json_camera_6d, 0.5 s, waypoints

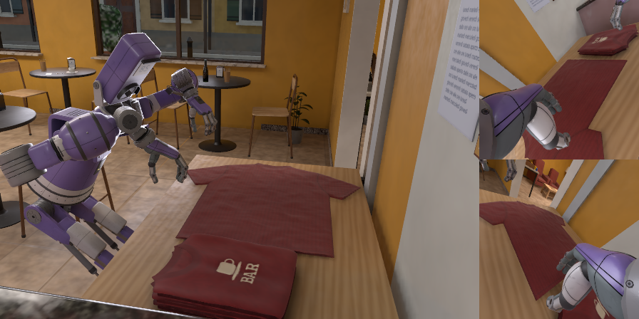R -222 56 1194, -3 93 36, 93 -10 35, 55, tips 15 13 124, 21 83 126, 4 84 125, -12 85 122. L -159 -118 1591, -2 93 37, -82 -22 52, 48, tips 16 -19 124, 21 -81 125, 4 -84 125, -12 -85 122. Base. Camera 698, 3 -93 -36
{"right": {"position": [-0.222, 0.056, 1.194], "rotation": [-0.365, -0.346, 0.864, 0.931, -0.104, 0.351], "gripper": 0.055, "thumb": [0.015, 0.013, 0.124], "index": [0.021, 0.083, 0.126], "middle": [0.004, 0.084, 0.125], "ring": [-0.012, 0.085, 0.122]}, "left": {"position": [-0.159, -0.118, 1.591], "rotation": [-0.566, 0.290, -0.772, -0.824, -0.225, 0.520], "gripper": 0.048, "thumb": [0.016, -0.019, 0.124], "index": [0.021, -0.081, 0.125], "middle": [0.004, -0.084, 0.125], "ring": [-0.012, -0.085, 0.122]}, "base": [0.000, 0.000, 0.000]}

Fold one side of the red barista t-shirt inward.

{"right": {"position": [-0.195, 0.121, 1.240], "rotation": [-0.824, -0.226, 0.519, 0.565, -0.283, 0.775], "gripper": 0.060, "thumb": [0.015, 0.009, 0.124], "index": [0.021, 0.085, 0.126], "middle": [0.004, 0.084, 0.125], "ring": [-0.012, 0.085, 0.122]}, "left": {"position": [-0.187, -0.036, 1.655], "rotation": [-0.849, 0.170, -0.501, -0.528, -0.321, 0.786], "gripper": 0.060, "thumb": [0.015, -0.009, 0.124], "index": [0.021, -0.084, 0.126], "middle": [0.004, -0.085, 0.125], "ring": [-0.012, -0.085, 0.122]}, "base": [0.000, 0.000, 0.000]}
